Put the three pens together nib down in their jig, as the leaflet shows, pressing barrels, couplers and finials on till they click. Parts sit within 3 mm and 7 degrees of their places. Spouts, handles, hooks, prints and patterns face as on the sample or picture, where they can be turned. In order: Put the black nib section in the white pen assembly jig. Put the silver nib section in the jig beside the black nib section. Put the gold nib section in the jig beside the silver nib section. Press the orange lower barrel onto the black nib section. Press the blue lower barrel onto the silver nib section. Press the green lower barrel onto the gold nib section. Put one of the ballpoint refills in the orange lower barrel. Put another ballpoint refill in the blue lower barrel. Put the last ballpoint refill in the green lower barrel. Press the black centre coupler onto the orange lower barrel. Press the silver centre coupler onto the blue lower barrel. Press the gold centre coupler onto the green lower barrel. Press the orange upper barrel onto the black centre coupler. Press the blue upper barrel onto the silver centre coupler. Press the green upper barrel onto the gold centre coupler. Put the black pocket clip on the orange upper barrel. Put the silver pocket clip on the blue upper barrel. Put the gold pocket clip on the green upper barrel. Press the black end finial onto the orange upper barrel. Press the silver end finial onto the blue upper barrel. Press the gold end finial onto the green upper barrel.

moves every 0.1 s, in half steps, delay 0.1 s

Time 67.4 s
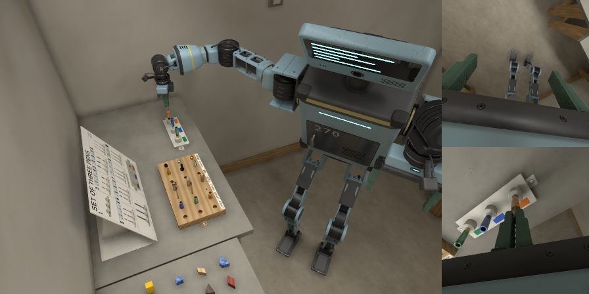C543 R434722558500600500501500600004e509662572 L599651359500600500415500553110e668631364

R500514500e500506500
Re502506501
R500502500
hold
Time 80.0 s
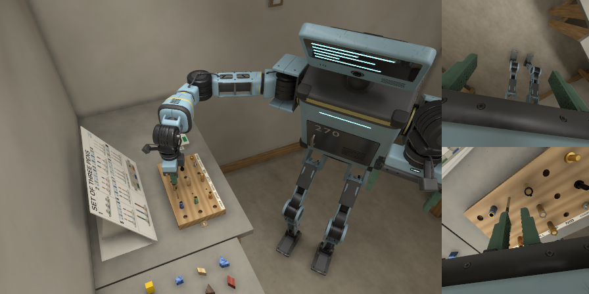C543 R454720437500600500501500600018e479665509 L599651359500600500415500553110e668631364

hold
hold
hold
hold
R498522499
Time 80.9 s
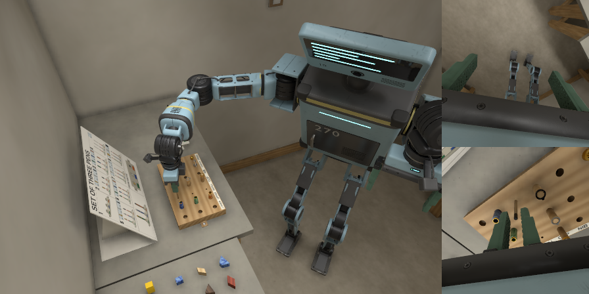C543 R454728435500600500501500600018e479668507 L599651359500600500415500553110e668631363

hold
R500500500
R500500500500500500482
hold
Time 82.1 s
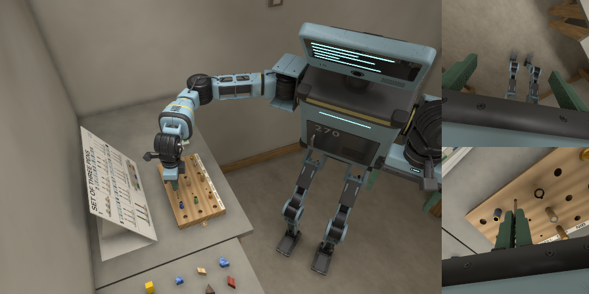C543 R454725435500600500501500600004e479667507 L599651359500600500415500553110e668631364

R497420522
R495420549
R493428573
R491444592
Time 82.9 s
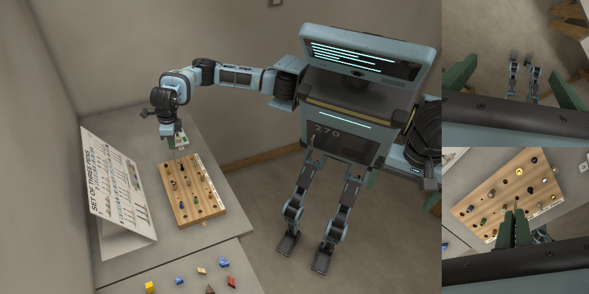C543 R452700465500600500501500600004e482662531 L599651359500600500415500553110e668631364

R489494612
R489498610
R489498610
R488498610
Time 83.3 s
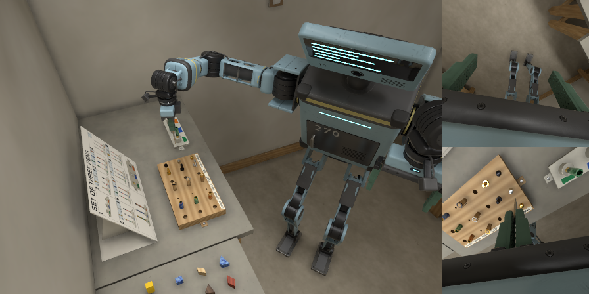C543 R450699490500600500500500600004e490663549 L599651359500600500415500553110e668631363

R488500610e543514560 Le500498500
R489502610
R489506604
R494512578e534496536
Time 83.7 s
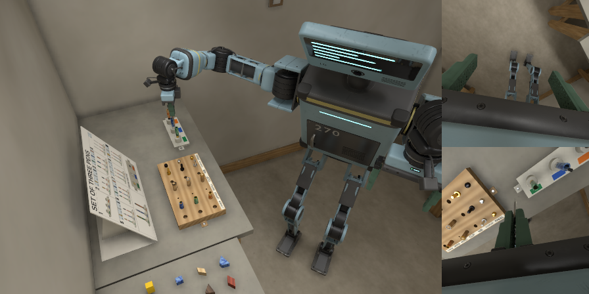C543 R448699514500600500501500600004e500665563 L599651359500600500415500553110e668631364

R495516547
R498512520
R498504506
hold
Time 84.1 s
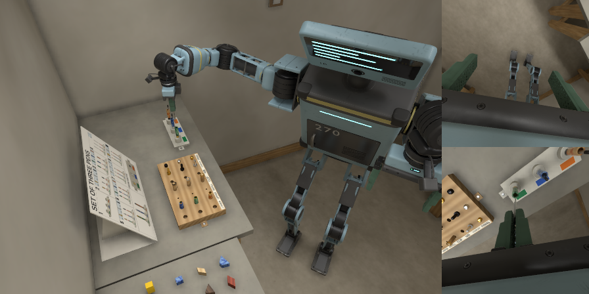C543 R447702523500600500500500600004e505665569 L599651359500600500415500553110e668631363

hold
R498522499
R498546499
R498562499
R500568500
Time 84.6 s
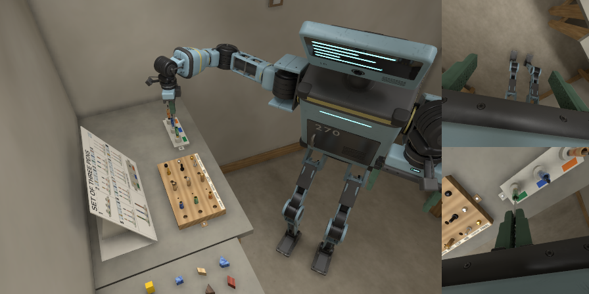C543 R447707523500600500501500600004e506665569 L599651359500600500415500553110e668631363

R500562500e503508503
R500550500
R500536500
R500524500
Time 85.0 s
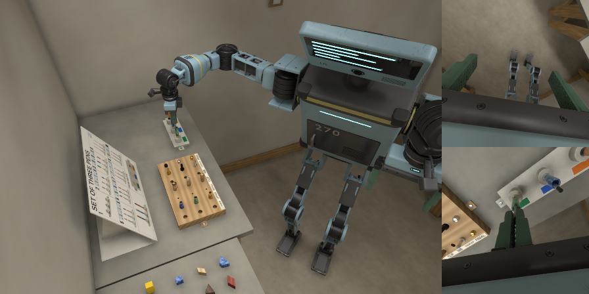C543 R447720523500600500500500600004e506666570 L599651359500600500415500553110e668631363

R500518500
R500514500
R500508500
hold
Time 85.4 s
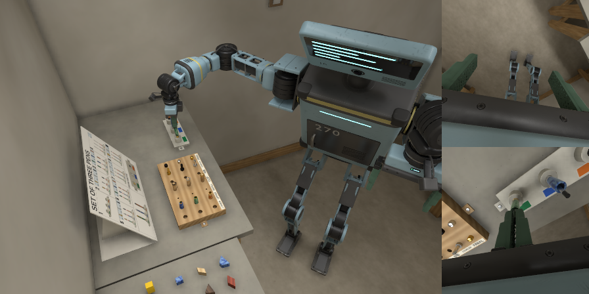C543 R447725523500600500501500600004e506666570 L599651359500600500415500553110e668631364

hold
R500500500500500500514
hold
hold
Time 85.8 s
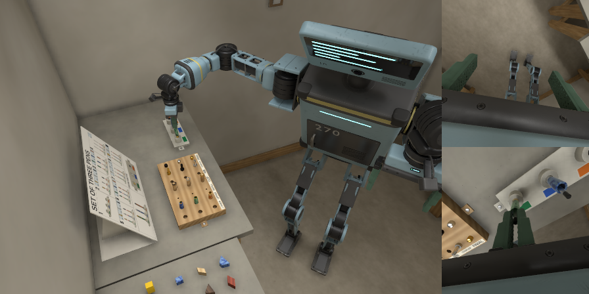C543 R447725523500600500501500600015e506666570 L599651359500600500415500553110e668631364

hold
R500498500
R500490500
R500480500
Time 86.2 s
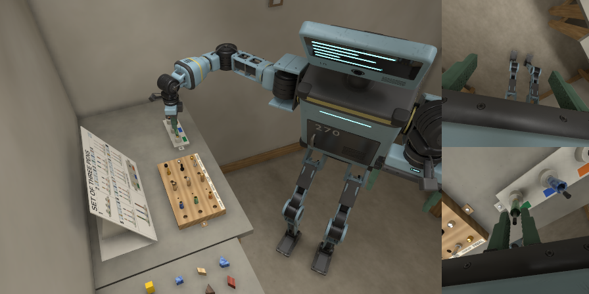C543 R447725523500600500501500600018e506666570 L599651359500600500415500553110e668631364

R500470500
R501466496500500500504
R506474475
R510486449
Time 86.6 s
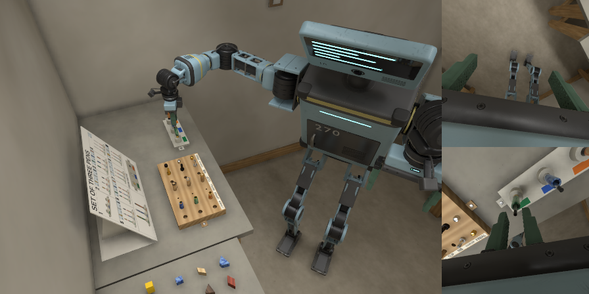C543 R447718522500600500501500600022e506665570 L599651359500600500415500553110e668631364

R514500425e471504472
R517512409e462504460
R518516401e460500455
R518518401e459498451
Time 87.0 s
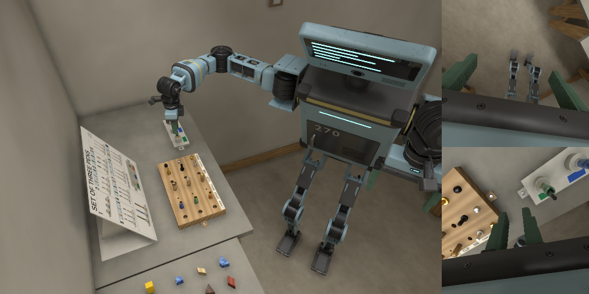C543 R450719505500600500501500600022e501665564 L599651359500600500415500553110e668631363

R519522403
R519524403
R518528407
R516534417
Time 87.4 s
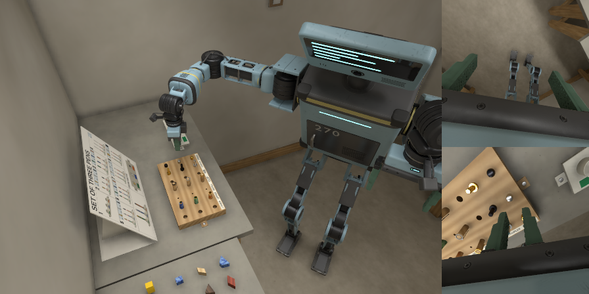C543 R454724483500600500501500600022e491665551 L599651359500600500415500553110e668631363

R511534440
R505530470
R503518490
hold
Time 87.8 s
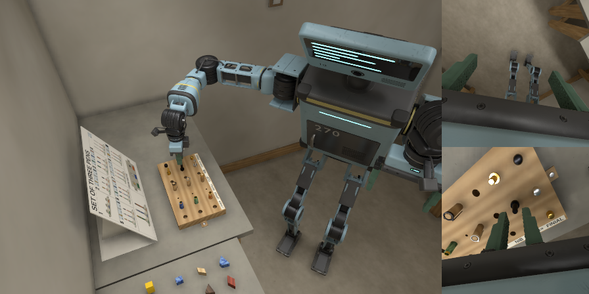C543 R456730472500600500501500600022e486666542 L599651359500600500415500553110e668631363

hold
hold
R501524498
R503548499
R502546501
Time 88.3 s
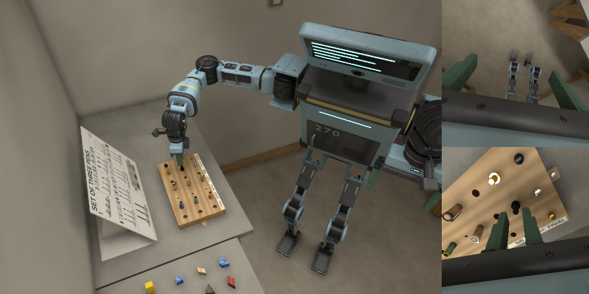C543 R456733472500600500501500600022e486666541 L599651359500600500415500553110e668631363

R500532500
R500516500
hold
hold
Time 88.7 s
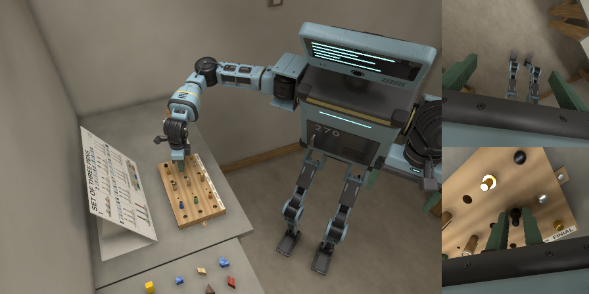C543 R456740472500600500500500600022e485667540 L599651359500600500415500553110e668631363

R500500500500500500478
hold
hold
hold
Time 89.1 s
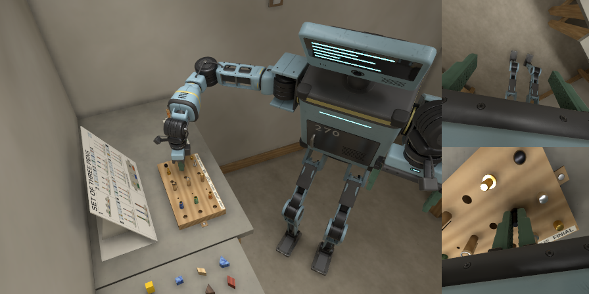C543 R456740472500600500500500600009e485667540 L599651359500600500415500553110e668631364

R500496500
R500486500
R499470502
R496448511
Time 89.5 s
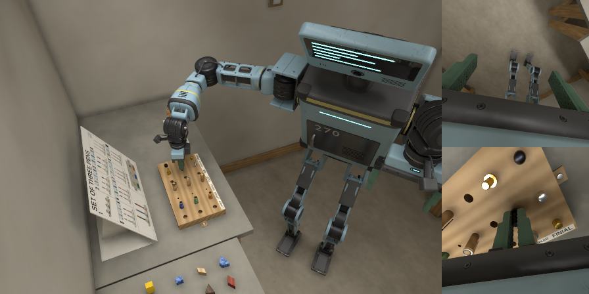C543 R456738472500600500500500600008e485667540 L599651359500600500415500553110e668631364

R492432525
R486428550
R480434575
R475446591
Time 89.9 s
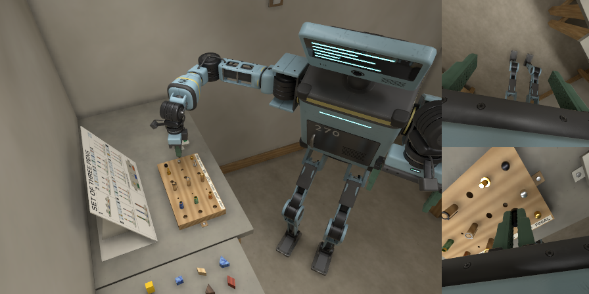C543 R454724480500600500500500600008e488665546 L599651359500600500415500553110e668631364

R472458598e536502558
R471468602e536508556
R470474604
R470478604
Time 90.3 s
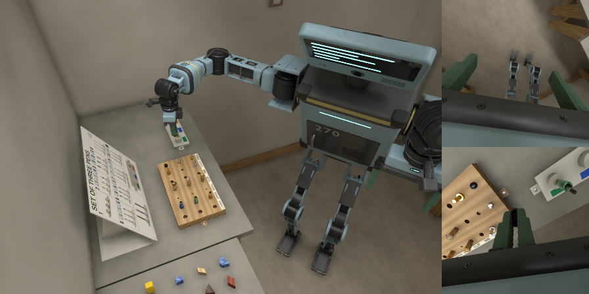C543 R448715502500600499500501600008e496665559 L599651359500600500415500553110e668631363

R470484606
R470484604
R470484604e526506525
R470484606e521508519
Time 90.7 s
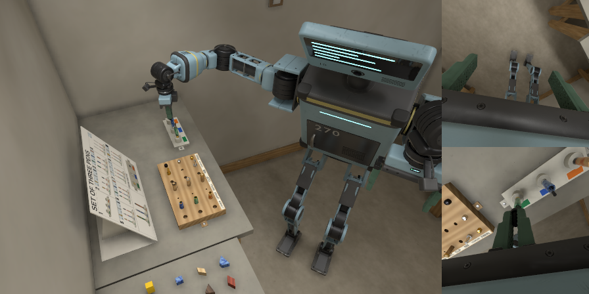C543 R442711526501600500500500600008e504665567 L599651359500600500415500553110e668631363

R470486606
R470488604
R472492600
R480502575
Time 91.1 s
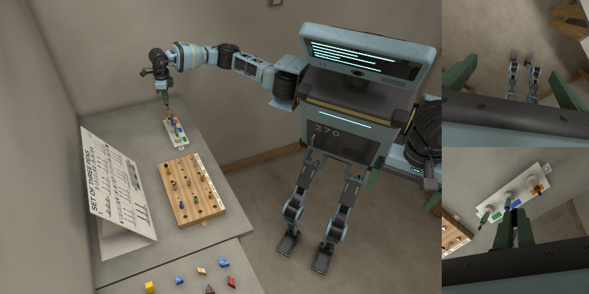C543 R436708549501600500501500600008e507665571 L599651359500600500415500553110e668631363

R487510546
R493508521
hold
hold
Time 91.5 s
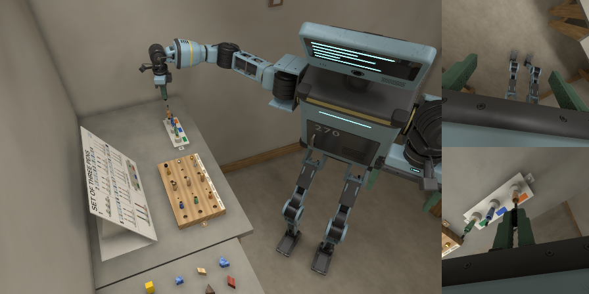C543 R433709558500600500500500600008e508665571 L599651359500600500415500553110e668631363

hold
R505512497e507512504
R511524499
R508526501
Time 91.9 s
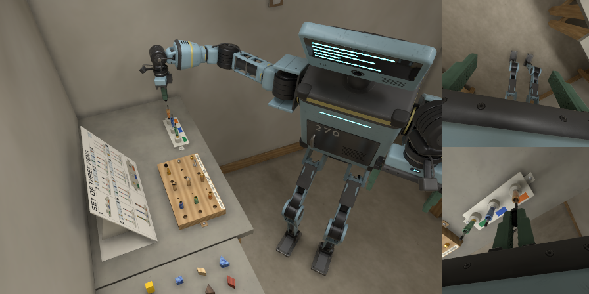C543 R434711558500600500500500600008e508665571 L599651359500600500415500553110e668631363

R502526501
R500524500
R500522500
R496524499
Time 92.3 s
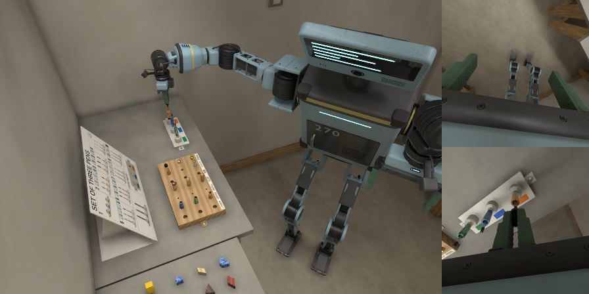C543 R435717558500600500500500600008e509666572 L599651359500600500415500553110e668631364

R494526498
R496524499
R497520501499500502500
R500516500
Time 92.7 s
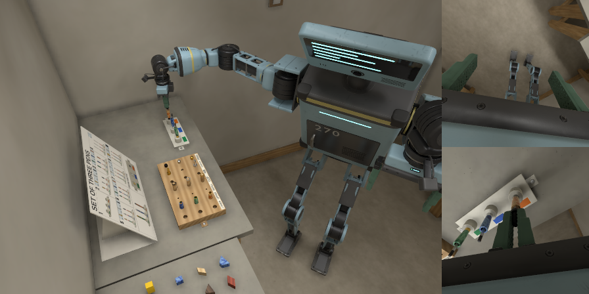C543 R434722558500600500500500600008e509667572 L599651359500600500415500553110e668631364

R500514500
R499518502
R499522502e498510499
R499532504
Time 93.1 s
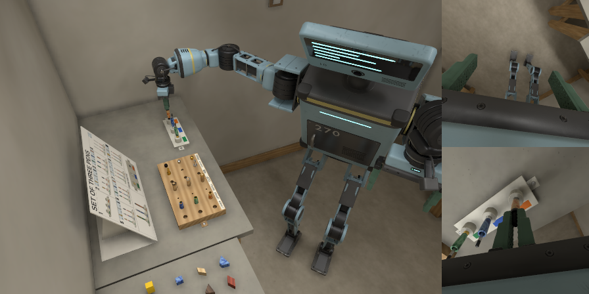C543 R434724558499600499501501600008e509667572 L600651359500600500415500553110e668631364

R498542508
hold
R498538506
hold
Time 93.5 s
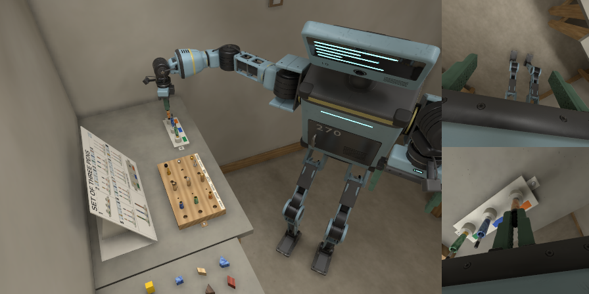C543 R434725558499600499500501600008e509668572 L601651358500600500415500553110e668631363

hold
R499520504
R500504500501500498514
R500500500
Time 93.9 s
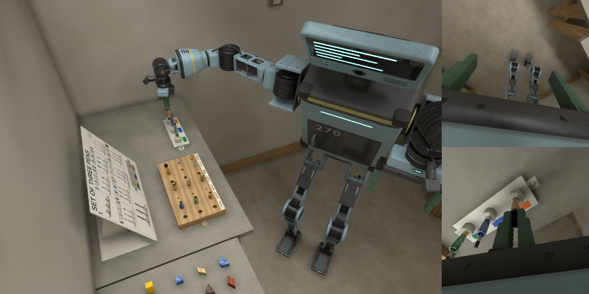C543 R434725558499600500500500600011e509668572 L600651359500600500415500553110e668631363

R500500500
hold
R501496498
R500488500
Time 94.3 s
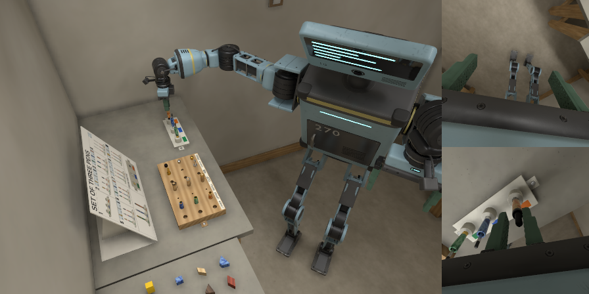C543 R434725558500600500500500600022e509667572 L600651359500600500415500553110e668631364

R500476500
R500464500
R501458496e498498499
R510462476e500504500
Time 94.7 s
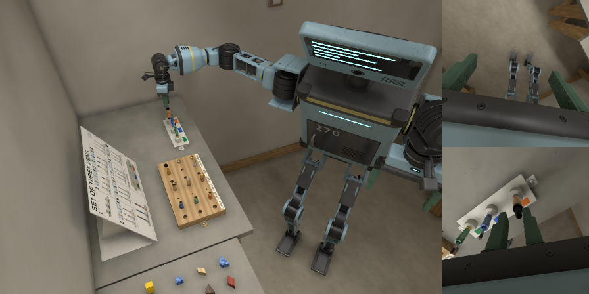C543 R434719558500600500500500600022e509666572 L599651359500600500415500553110e668631364

R522474450
R534488427
R540496410
R543508407e500504500
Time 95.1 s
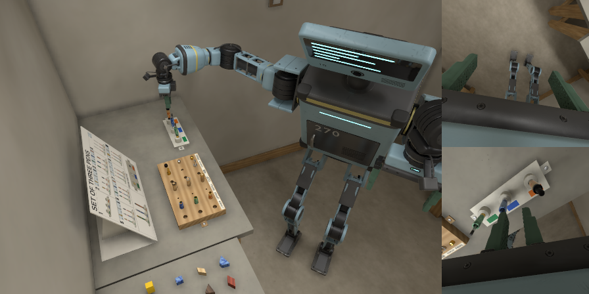C543 R439714545499600500500500600022e510667573 L599651359500600500415500553110e668631364

R544512405e492508493
R544512405
R544512405
R544512405
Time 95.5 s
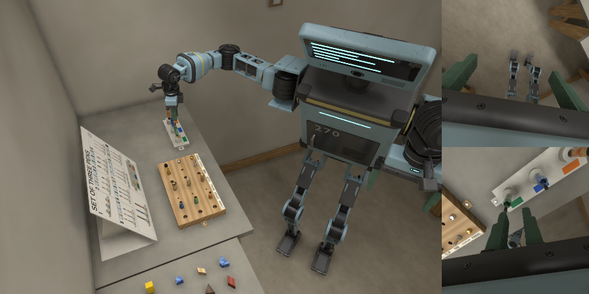C543 R449716524499600500501500600022e509667572 L599651359500600500415500553110e668631363

R544514405
R544514405e466502468
R544516405e464504463
R543518407
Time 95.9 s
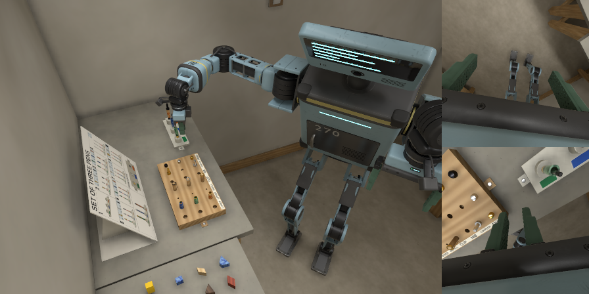C543 R458719503499600500500500600022e503666566 L599651359500600500415500553110e668631364

R542524409
R541532412
R536540421
R524540447
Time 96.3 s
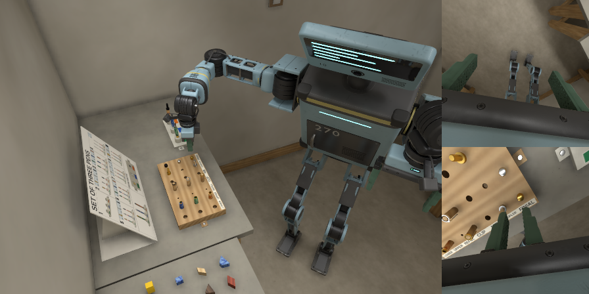C543 R467725483499600500500500600022e494665556 L599651359500600500415500553110e668631364

R513534473
R505520491
hold
hold
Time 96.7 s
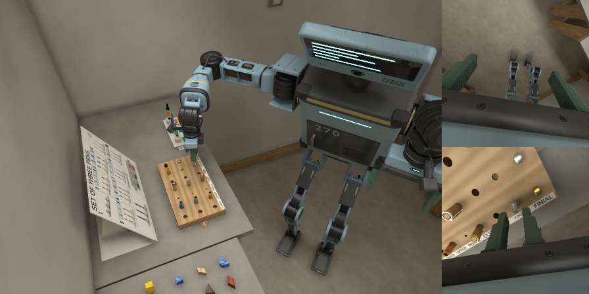C543 R469731478499600500500500600022e490665550 L599651359500600500415500553110e668631363

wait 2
R500524500
R501548498
R501546498
R500530500
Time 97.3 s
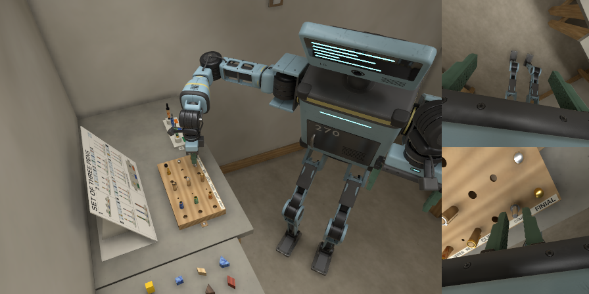C543 R470736477500600500500500600022e490666549 L599651359500600500415500553110e668631363

R500516500
hold
R500500500
R500500500500500500478
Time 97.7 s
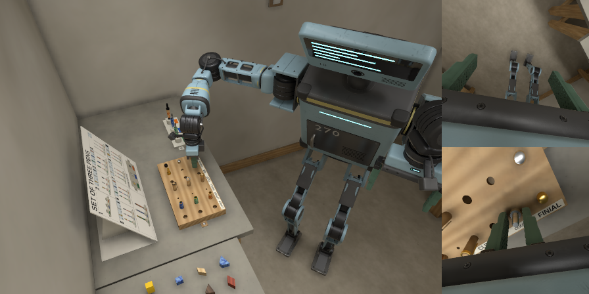C543 R470740477500600500501500600022e489666548 L599651359500600500415500553110e668631364

hold
hold
hold
R500496500
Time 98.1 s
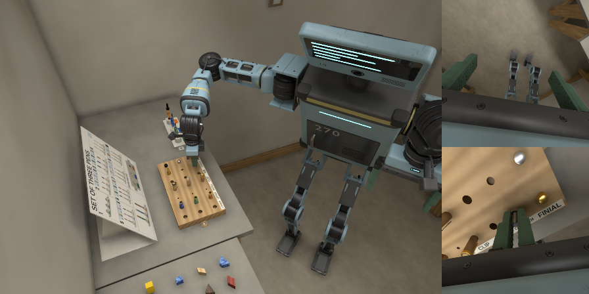C543 R470740477500600500501500600008e489666549 L599651359500600500415500553110e668631363

R500486500
R497472501
R493458517
R484448535
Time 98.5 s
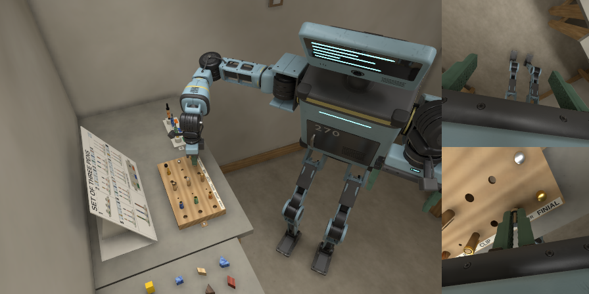C543 R469737477499600500500500600008e490666549 L599651359500600500415500553110e668631363

R473446557
R464448572e534504551
R461454582e536510550
R460458584
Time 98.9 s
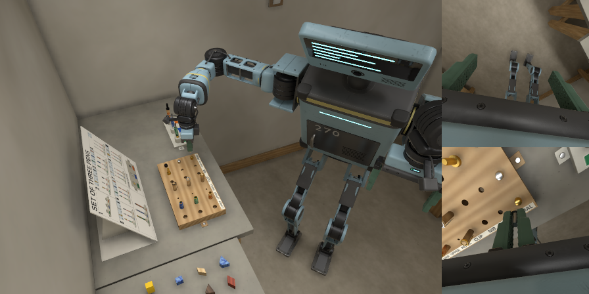C543 R464726489499600500501500600008e496665558 L599651359500600500415500553110e668631363

R460462584
R460464584
R460464586
R460464586e522508522
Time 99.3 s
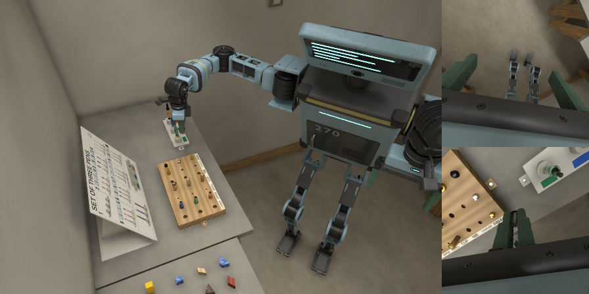C543 R456717508500600500500500600008e504666567 L599651359500600500415500553110e668631363

R458466585
R458470585
R460478586
R461486580
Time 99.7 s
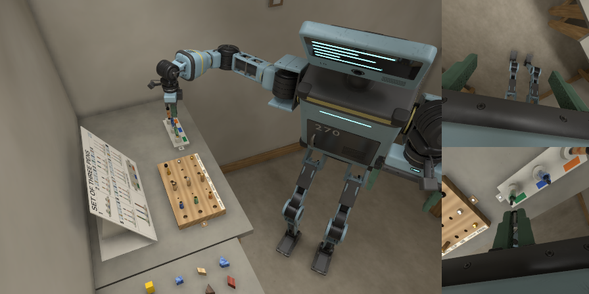C543 R447709527500600500500500600008e508666571 L599651359500600500415500553110e668631363

R473500558e505504504
R485512533
R494512513
R497504503
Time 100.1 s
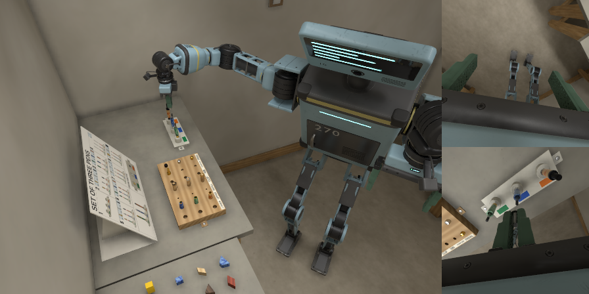C543 R441709540500600500500500600008e509667572 L599651359500600500415500553110e668631363

hold
hold
R503510497
R508522496
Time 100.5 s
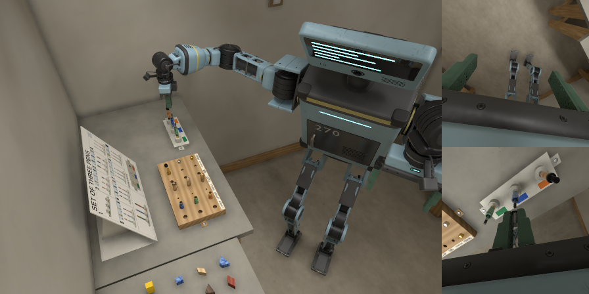C543 R440710540500600500501500600008e509667572 L599651359500600500415500553110e668631363

R505526497
R500526500
R500524500
R499522502
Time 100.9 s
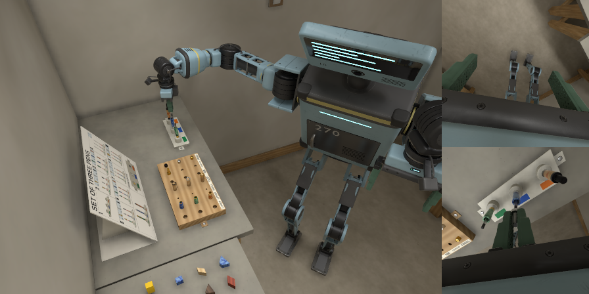C543 R441716540500600500500500600008e510667573 L599651359500600500415500553110e668631363

R497524503
R495526503e497510497
R496524501 Le502500501
R497520501
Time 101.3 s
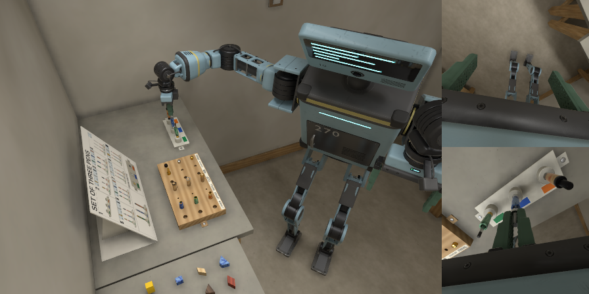C543 R441721540500600500501500600008e510667573 L599651359500600500415500553110e668632363

R500516500
R502518501
R499516502
R501520504e498508499
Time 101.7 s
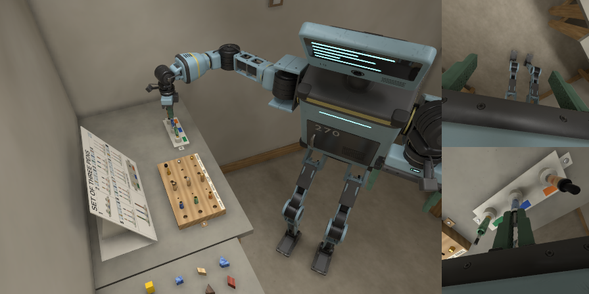C543 R440724540499600500500500600008e510667573 L599651359500600500415500553110e668631364

R500532506e500510500
R499542508
hold
R499538508
